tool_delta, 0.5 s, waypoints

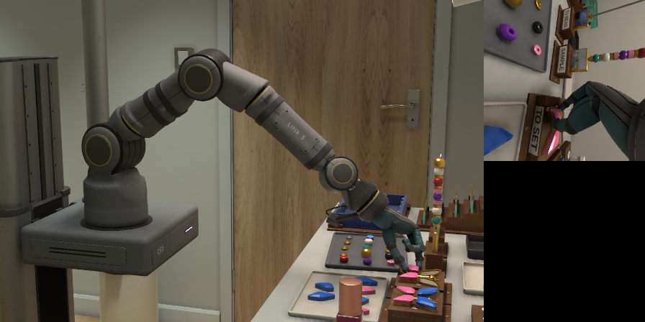R 315 421 1222, 24 84 -49, 90 -1 43, 11, tips 13 21 105, 13 53 106, 6 37 56. Base. Camera 466, 0 18 98, 100 0 0

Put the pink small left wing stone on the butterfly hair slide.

R501501502500500500489t500501500i500498500m500500499 B500500500
